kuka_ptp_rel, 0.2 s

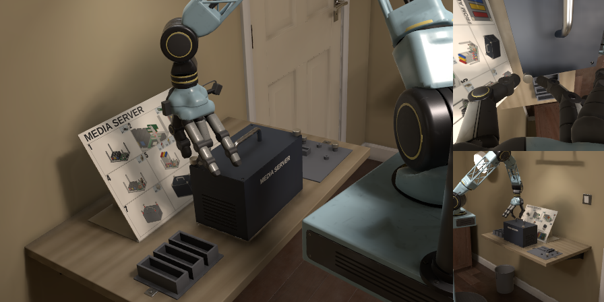R joints 36 42 56 116 -47 48 -128, 630 73 208, 0 0 -100, -100 8 0, 32, tips 0 -29 176, 30 124 157, 0 26 178, -30 123 158. Torso joints 571. Base. Camera -271 776 796, 66 -59 -46, -70 -71 -8

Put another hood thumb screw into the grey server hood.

PTP_REL {A1 2.33, A2 2.44, A3 3.58, A4 -0.01, A5 -3.21, A6 2.05, A7 -16.12}
